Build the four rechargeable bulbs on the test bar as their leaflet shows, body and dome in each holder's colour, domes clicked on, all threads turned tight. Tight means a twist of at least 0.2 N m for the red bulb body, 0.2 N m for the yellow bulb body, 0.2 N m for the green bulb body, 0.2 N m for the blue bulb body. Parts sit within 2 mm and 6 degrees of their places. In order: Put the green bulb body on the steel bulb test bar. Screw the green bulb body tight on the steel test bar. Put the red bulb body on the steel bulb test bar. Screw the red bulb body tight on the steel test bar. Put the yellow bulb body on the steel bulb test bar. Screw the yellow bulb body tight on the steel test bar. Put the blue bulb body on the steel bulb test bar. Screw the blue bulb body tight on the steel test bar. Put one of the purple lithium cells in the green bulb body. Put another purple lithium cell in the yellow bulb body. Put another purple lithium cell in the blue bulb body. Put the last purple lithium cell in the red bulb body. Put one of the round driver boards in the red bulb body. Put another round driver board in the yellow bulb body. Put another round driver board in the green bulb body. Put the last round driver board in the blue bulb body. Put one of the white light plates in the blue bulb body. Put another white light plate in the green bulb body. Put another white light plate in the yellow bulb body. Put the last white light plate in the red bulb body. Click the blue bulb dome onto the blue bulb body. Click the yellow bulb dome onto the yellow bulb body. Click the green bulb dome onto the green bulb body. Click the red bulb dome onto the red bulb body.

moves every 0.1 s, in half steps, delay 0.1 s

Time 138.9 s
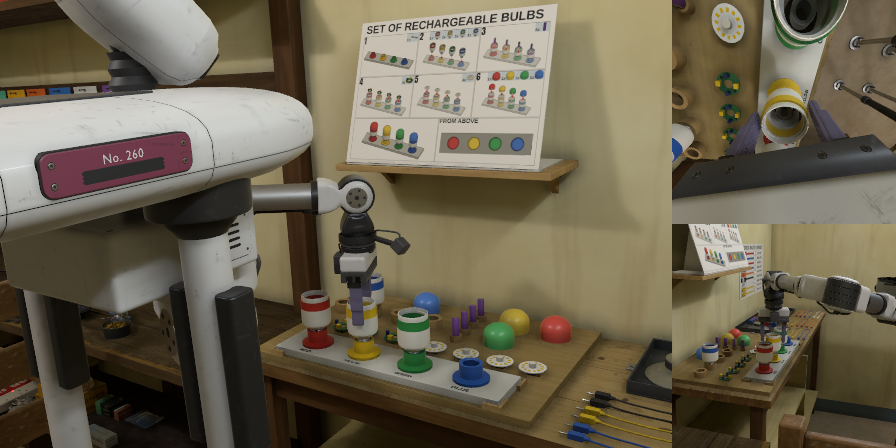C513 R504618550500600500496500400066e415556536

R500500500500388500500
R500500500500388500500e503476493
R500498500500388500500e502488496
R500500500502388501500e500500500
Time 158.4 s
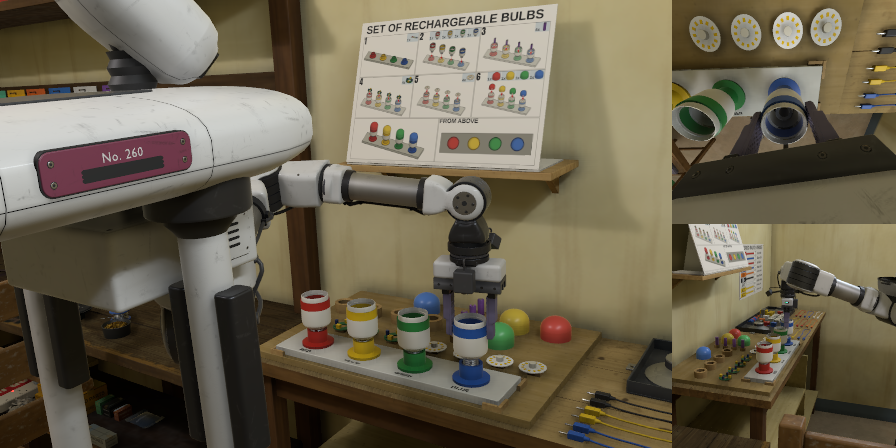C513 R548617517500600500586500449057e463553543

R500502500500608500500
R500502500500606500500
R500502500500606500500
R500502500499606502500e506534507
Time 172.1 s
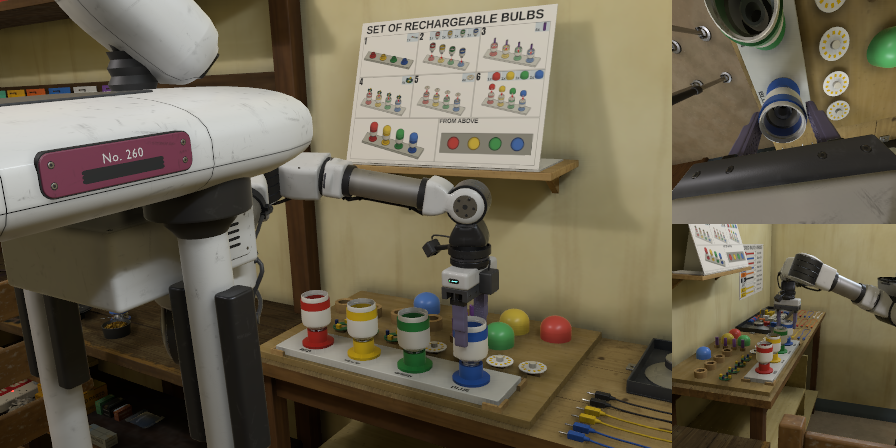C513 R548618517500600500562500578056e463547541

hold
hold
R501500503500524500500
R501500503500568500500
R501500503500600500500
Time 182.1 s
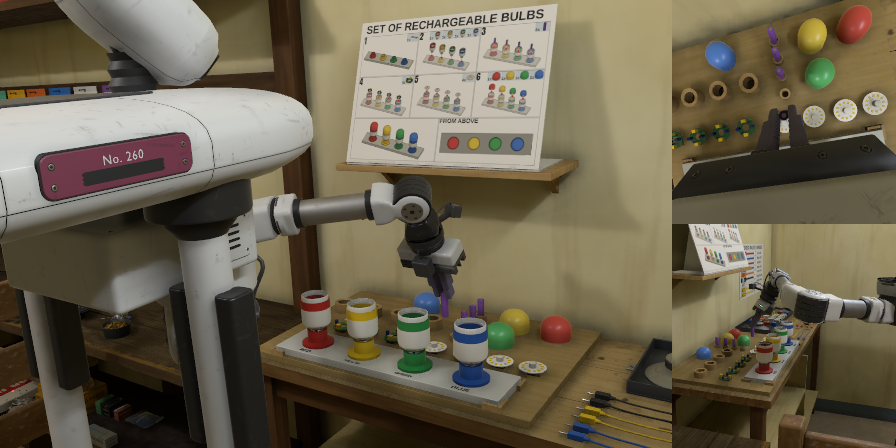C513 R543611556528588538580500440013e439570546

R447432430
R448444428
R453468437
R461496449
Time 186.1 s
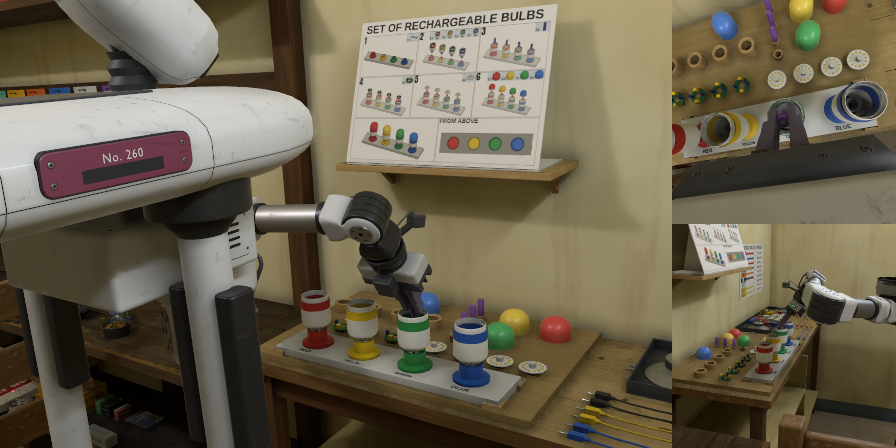C513 R526607534534582546581500441013e425567543

R509474530495500502500
R514494554493500506500
R521520574487500510500
R524538582485500511500
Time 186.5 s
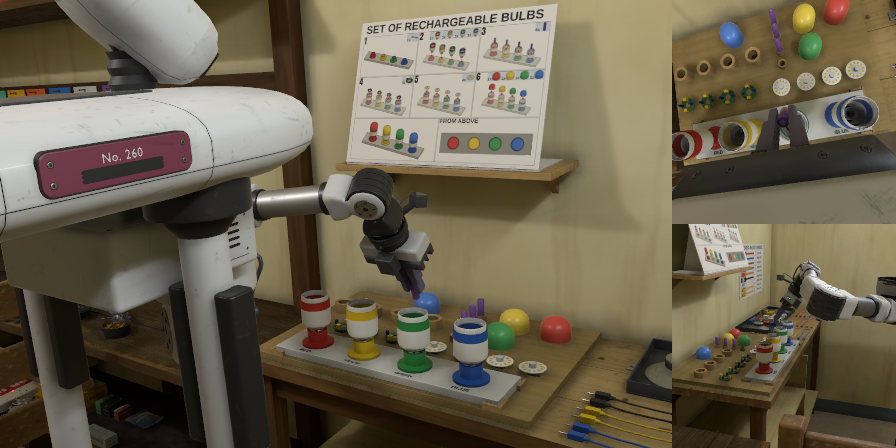C513 R528602540532584543581500441013e425566543

R523550584482500512500
R520558580483500515500
R519566573483500515500e538534512
R519572564484500513500
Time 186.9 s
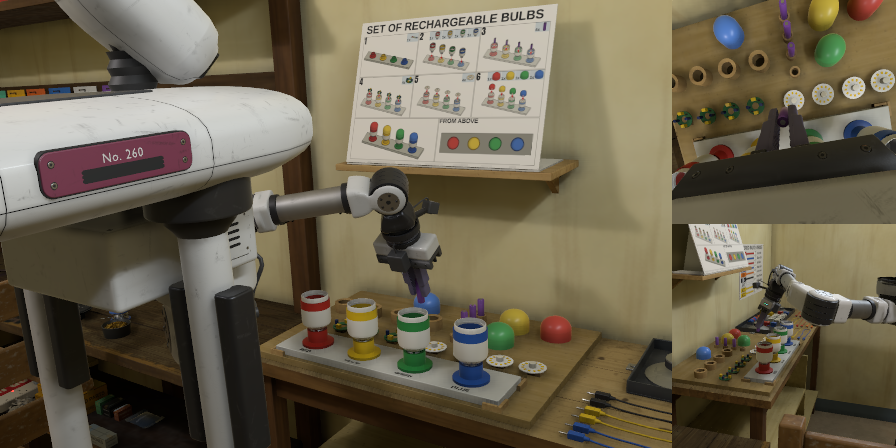C513 R533612557523592532580500441013e431571545

R515576552485500511500
R510574539488500508500
R504562521493500506500
R501544507
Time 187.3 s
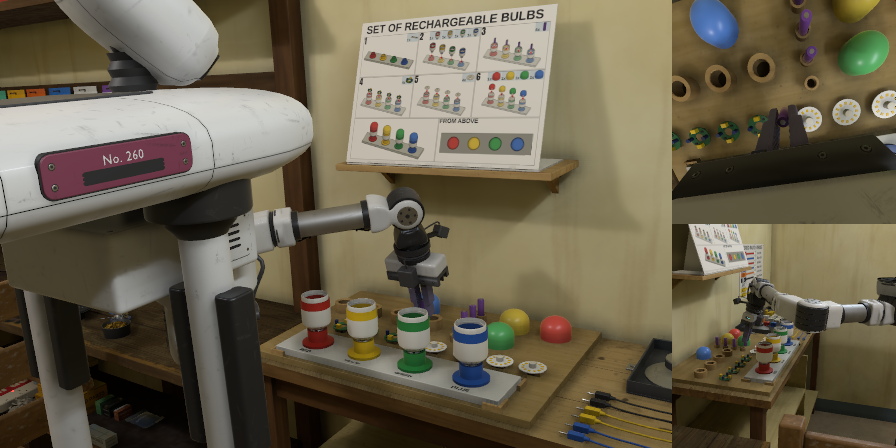C513 R536629570515597520580499441013e439580547

R500524500
R500508500500500500500
hold
hold
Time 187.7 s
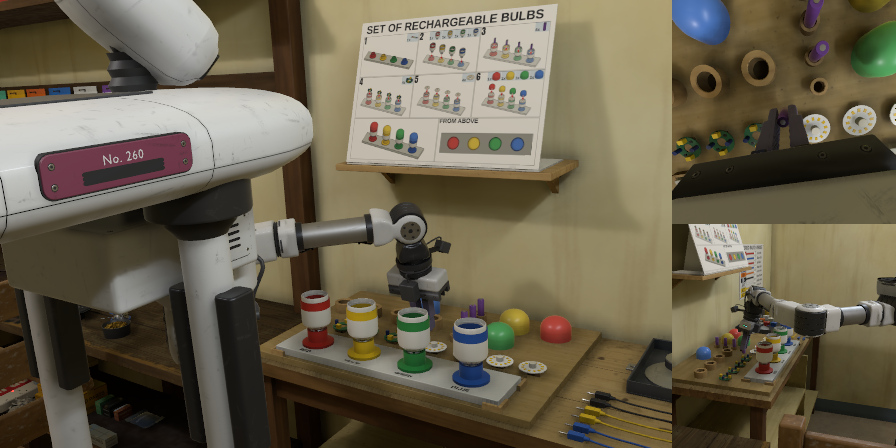C513 R536634570515597519580500441013e439582547

hold
R498504499
R498510499
R500514500
R500512500
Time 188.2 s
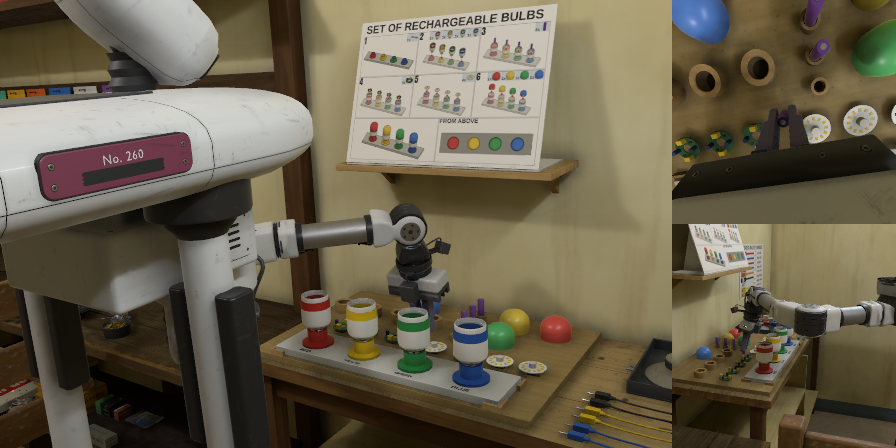C513 R536635570514597519580500441013e439582547

R500508500
hold
hold
R500502500500500500513
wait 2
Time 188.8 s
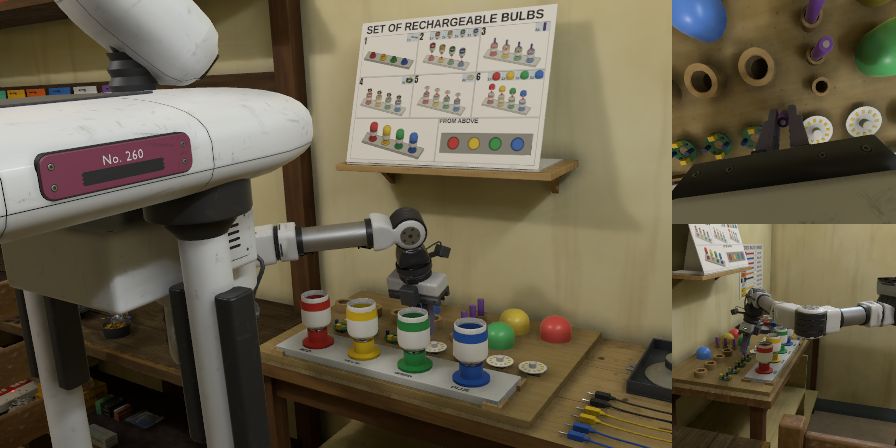C513 R536636570515597519580500441013e439583547

hold
hold
hold
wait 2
R501488503512500492500
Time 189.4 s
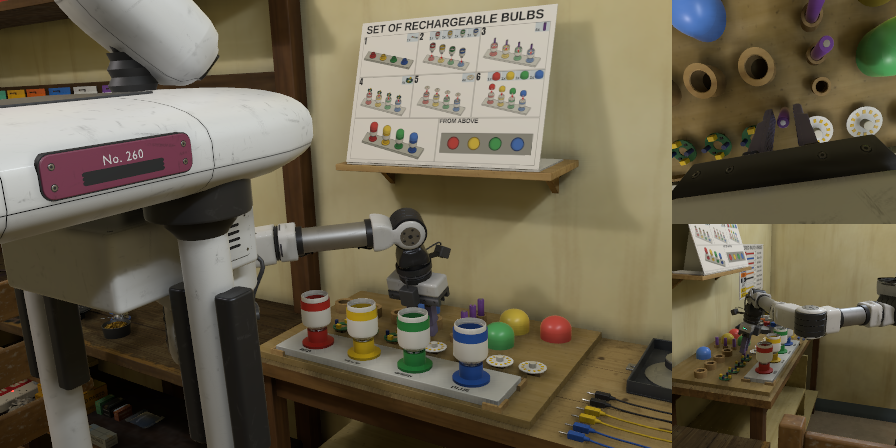C513 R536636570515597519580500441026e439583547

R501474503522500483500
R497468501526502480500
R497472501525500482500
R499482502515500489500
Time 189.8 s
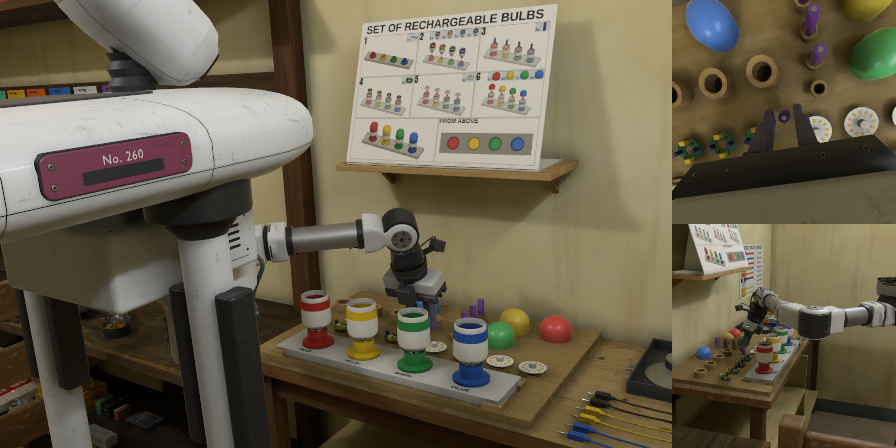C513 R536632570523592531580500440026e433582546

hold
hold
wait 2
R503500499
R503500499500500500484
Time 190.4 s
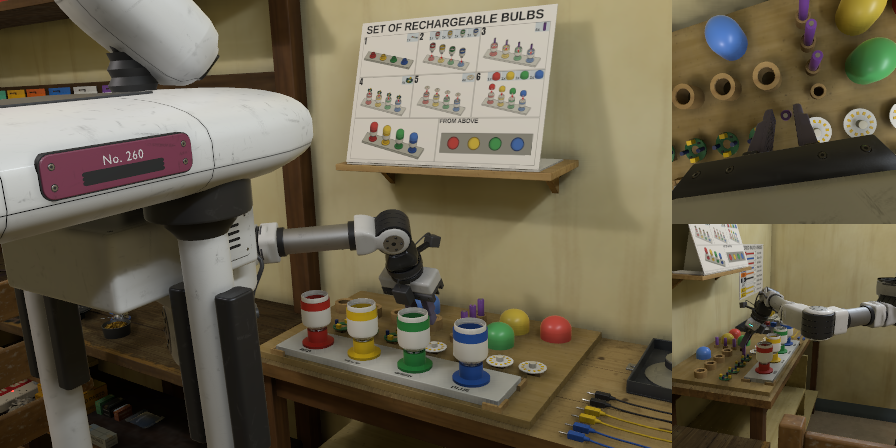C513 R536630570528588538580500440026e430582545

hold
hold
hold
hold
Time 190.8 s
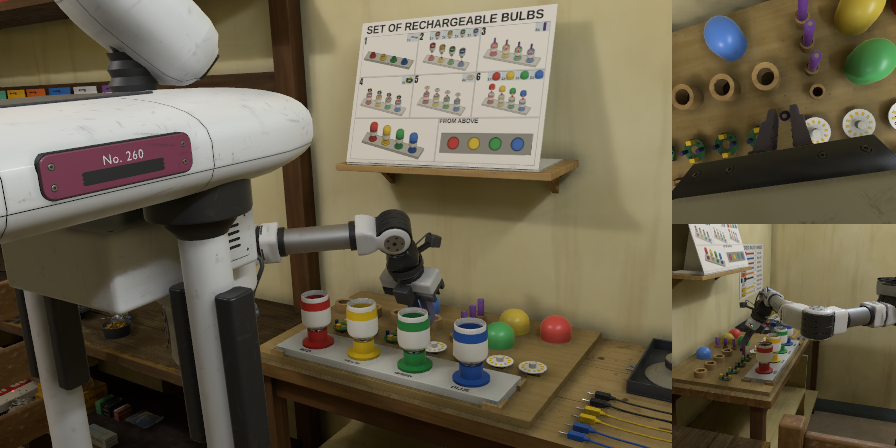C513 R536630570528588538580500440013e431582545

hold
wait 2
R499478491
R495452481
R490430463
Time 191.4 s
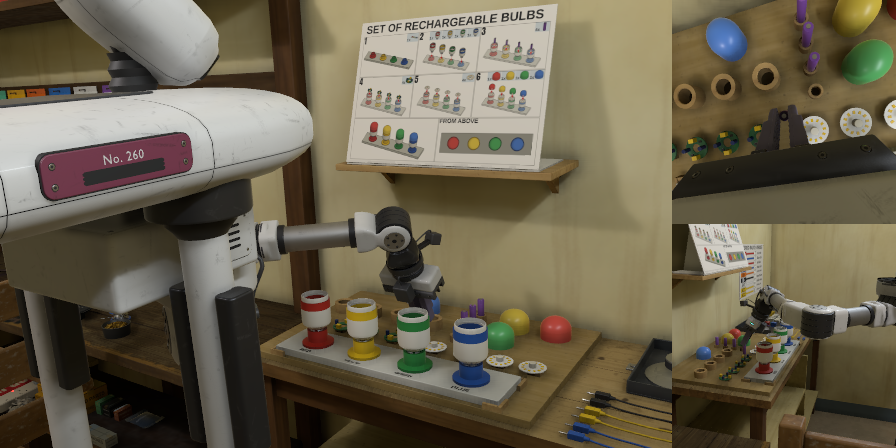C513 R536626569528588538580500440013e431581545

R487420449
R484416439
R482418434
R479420431
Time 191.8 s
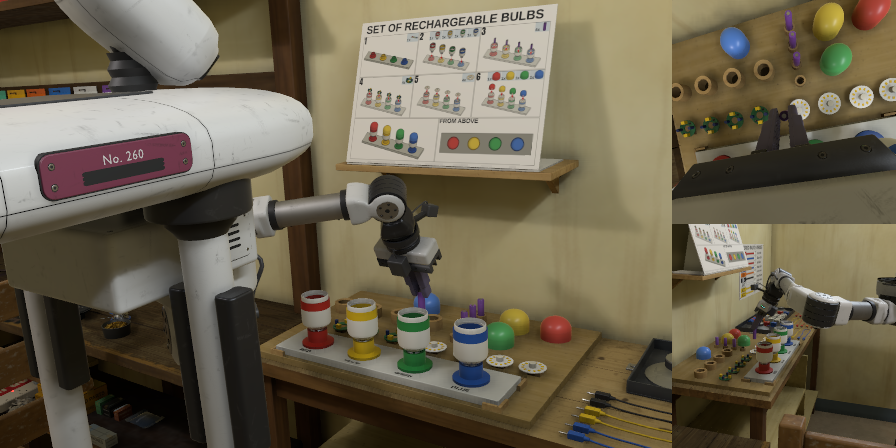C513 R533610558528588538580500440013e429572544

R480424429e498464495
R479436426498500499500e500468494
R481452427
R483482437
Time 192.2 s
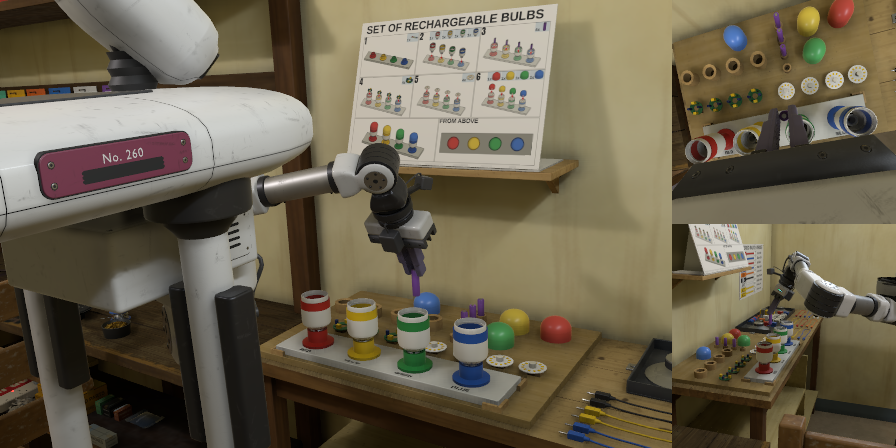C513 R529595542528588538580500440013e428564543

R488514451
R492542473
R496556490
R499554497
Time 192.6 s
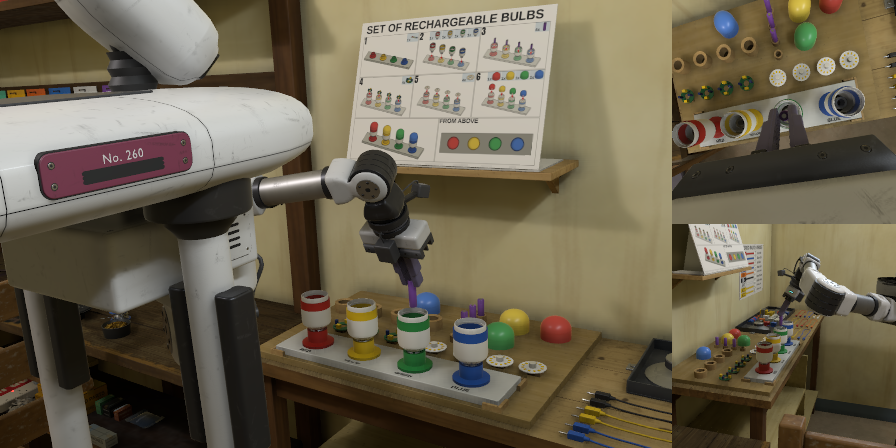C513 R526599534528588538580500440013e427563542

R500544500
R500524500
hold
hold
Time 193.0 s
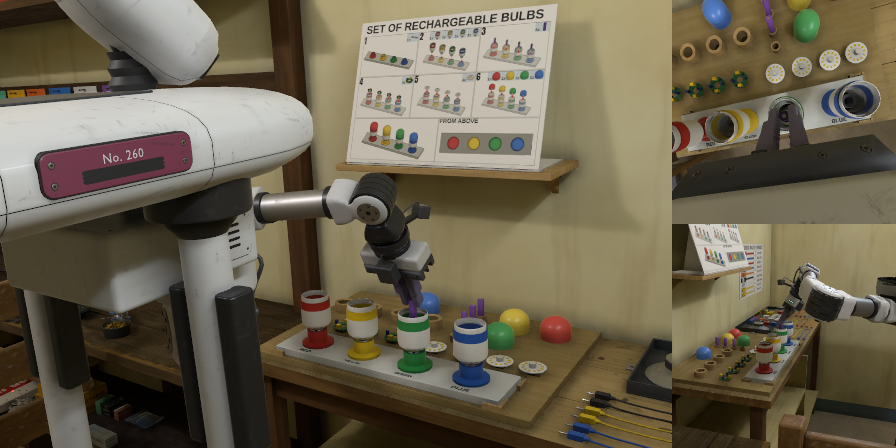C513 R526607534528588538580500440013e427567543

R500500500
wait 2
R500510500
R499522502
R499528502
R500526500
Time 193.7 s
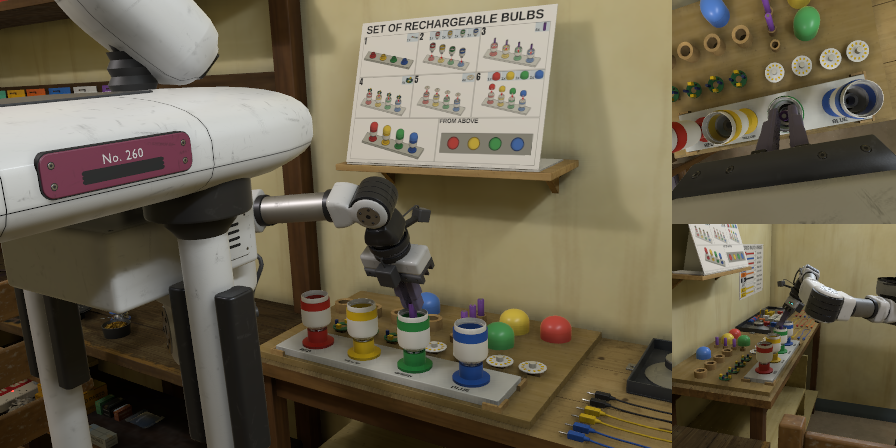C513 R526609534528588537580500440013e426568543

R500526500
R500522500
R500514500
hold
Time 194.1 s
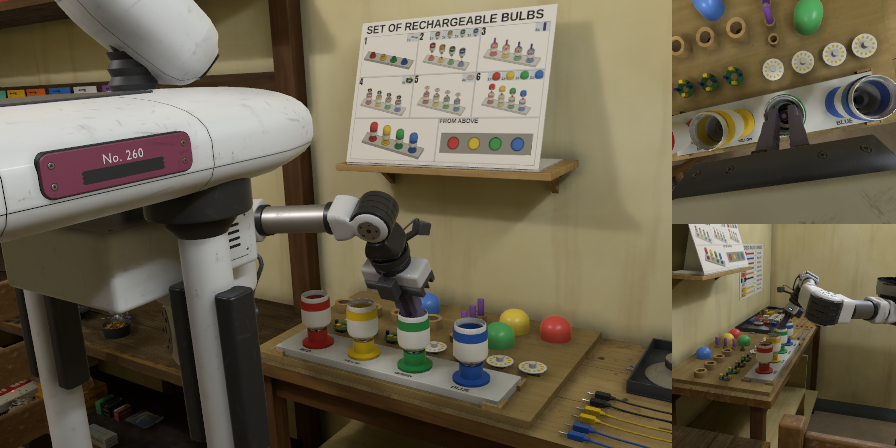C513 R526614534528588537580500440013e426570543

hold
R500500500500500500504
hold
hold
hold
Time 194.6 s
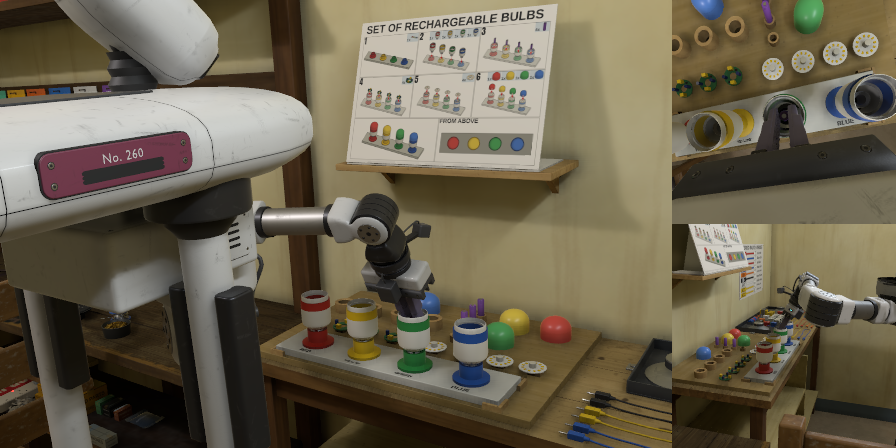C513 R526615534528588538580500440014e426571543

hold
hold
R499482497
R499462497500500500509
R503452503
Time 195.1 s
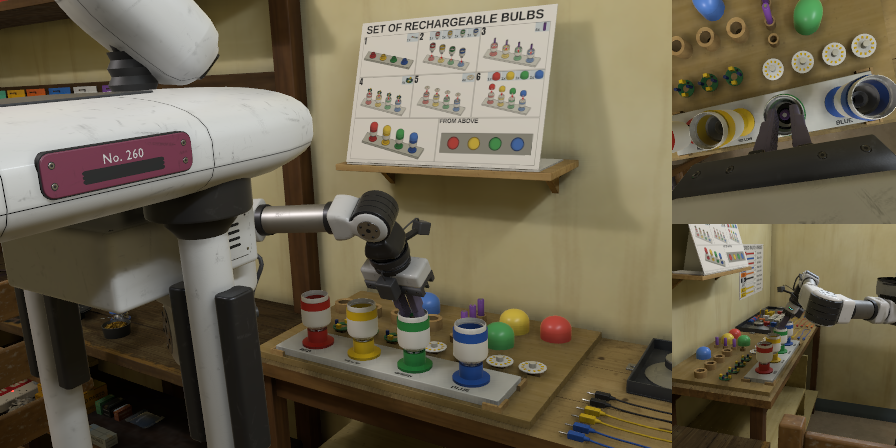C513 R526613534528588537580500440022e426570543

R512444514
R528446536
R545488558
R557514576
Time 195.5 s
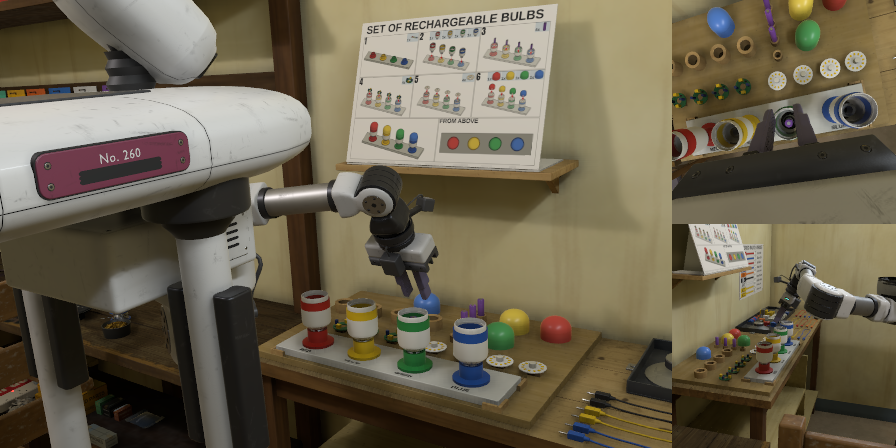C513 R530604539528588538580500440026e428566543

R558522579
R558530579
R559538577503500499500
R559544577
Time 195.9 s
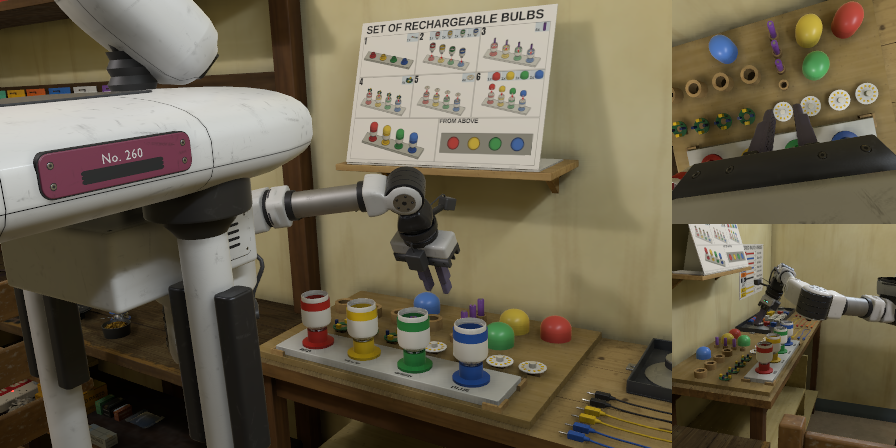C513 R544610558528589537580500440026e439569546

R556544573
R550546567
R543546557
R530542541
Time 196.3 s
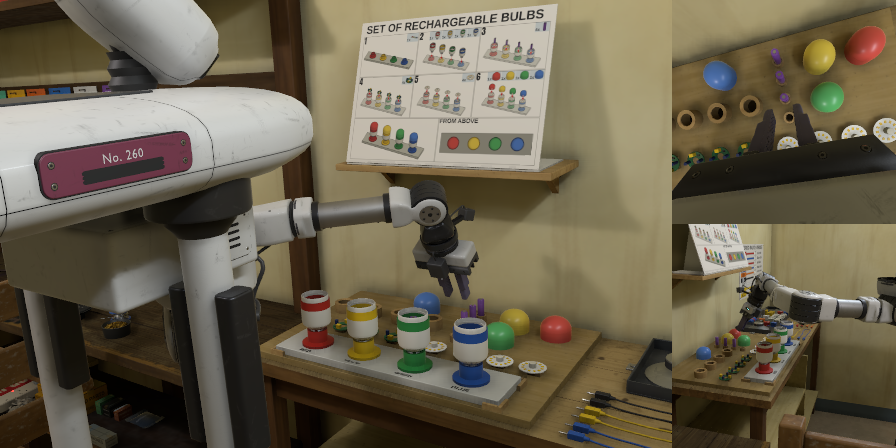C513 R555619572528588537580500440026e449574547

R516536524
R507520509
hold
hold
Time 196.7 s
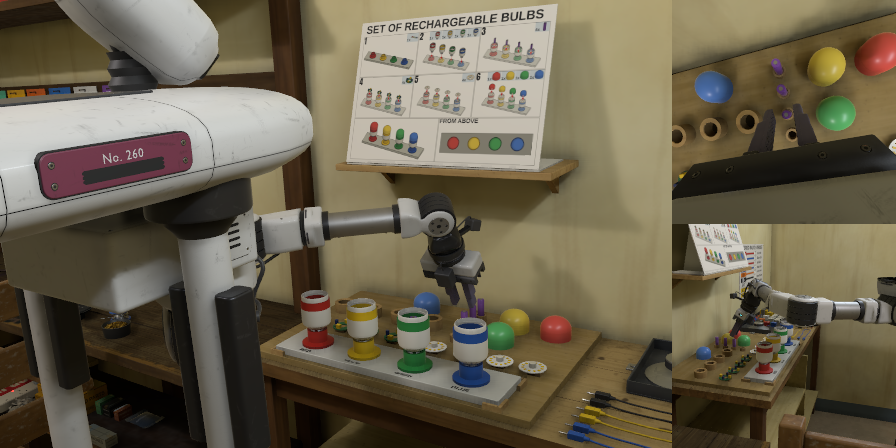C513 R557624575528588538580500440026e451577548

R500500500
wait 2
R500512500
R500524500
R500528500
R499522502
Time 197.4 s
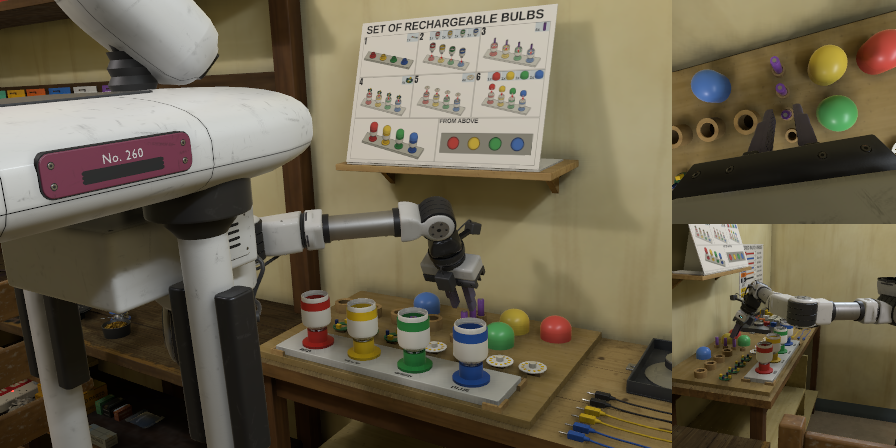C513 R557627575528588538580500440026e451578548

R500514500
hold
R500500500
R500498500500500500484
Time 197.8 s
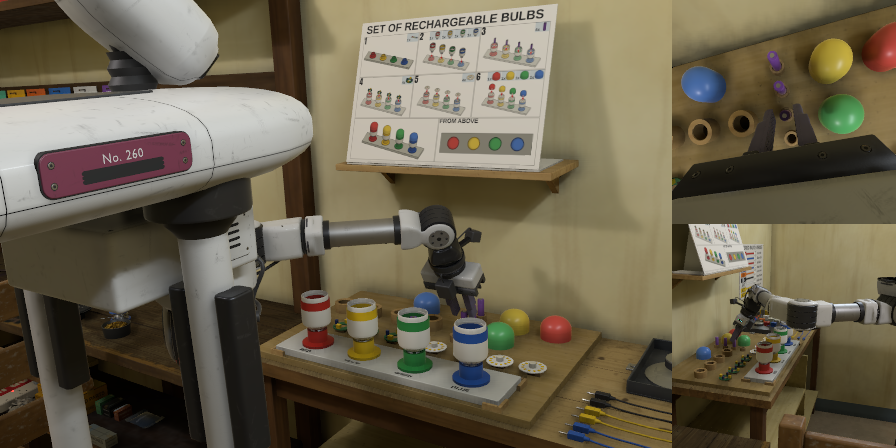C513 R557630575528588538580500440026e451580548

hold
R500500500
hold
hold
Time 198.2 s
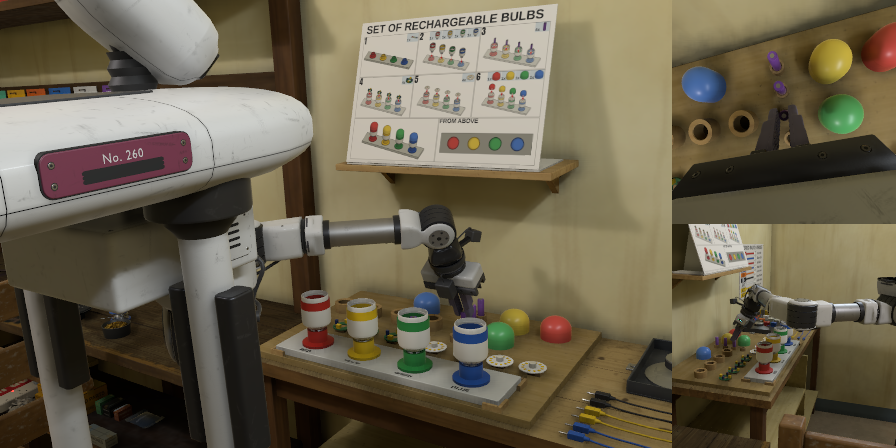C513 R557630575528588538580500440013e451580548

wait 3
R500482500
R496464498
R482450492
R466444483
